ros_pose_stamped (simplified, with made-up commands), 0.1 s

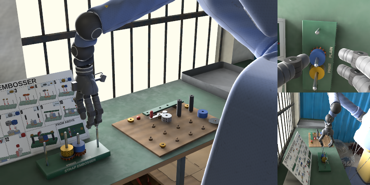R 681 163 993, 0 0 -100, -100 9 0, 48, tips 0 -36 177, 15 35 178, -15 35 179. Camera -291 751 1581, 70 -60 -40, -65 -76 0
pose: {position: {x: 0.6807, y: 0.1629, z: 0.9925}, orientation: {x: -0.673, y: 0.739, z: 0.000, w: 0.001}}
gripper: {position: 0.0484}
thumb: {thumb_x: 0.0000, thumb_y: -0.0359, thumb_z: 0.1768}
index: {index_x: 0.0152, index_y: 0.0347, index_z: 0.1783}
middle: {middle_x: -0.0152, middle_y: 0.0353, middle_z: 0.1789}

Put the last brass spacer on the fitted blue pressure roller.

pose: {position: {x: 0.6534, y: 0.1097, z: 0.9775}, orientation: {x: -0.673, y: 0.740, z: 0.001, w: -0.004}}
gripper: {position: 0.0486}
thumb: {thumb_x: 0.0000, thumb_y: -0.0360, thumb_z: 0.1768}
index: {index_x: 0.0152, index_y: 0.0348, index_z: 0.1783}
middle: {middle_x: -0.0152, middle_y: 0.0350, middle_z: 0.1779}
